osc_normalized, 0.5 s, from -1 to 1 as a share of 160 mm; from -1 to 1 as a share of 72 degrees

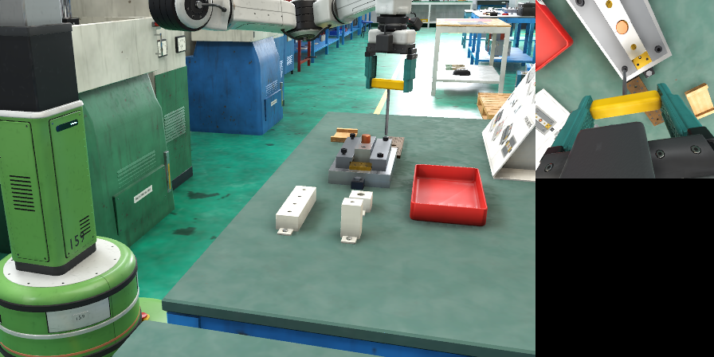R 789 110 188, 0 0 -100, -94 35 0, 83. Base. Camera 911 -1238 398, -28 91 -31, 96 29 -1

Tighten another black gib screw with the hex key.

[-0.004, -0.002, -0.001, 0.000, 0.002, 0.805, -0.55, 0.000, 0.000, 0.000]
